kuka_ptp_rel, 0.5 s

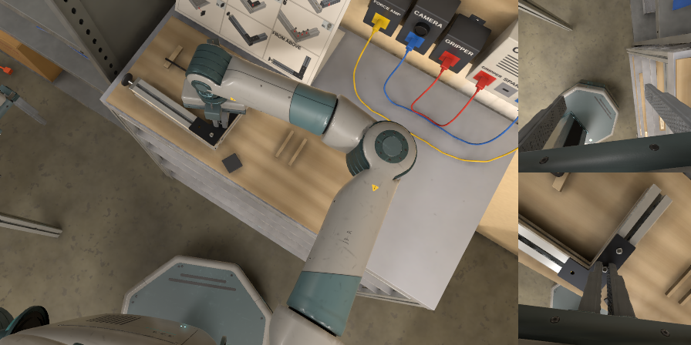R joints 87 22 -83 101 -91 96 -103, 581 -49 917, 0 0 -100, 3 -100 0, 9. L joints 90 64 -62 131 -71 111 -45, 421 332 1040, 0 0 -100, 91 -42 0, 128. Torso joints 643. Base. Camera 240 -182 1867, 24 2 -97, 15 -99 1

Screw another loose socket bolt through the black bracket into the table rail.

R: PTP_REL {A1 -0.19, A2 0.02, A3 0.09, A4 -0.10, A5 -0.09, A6 -0.07, A7 60.88}
R: GRIP(0.0)
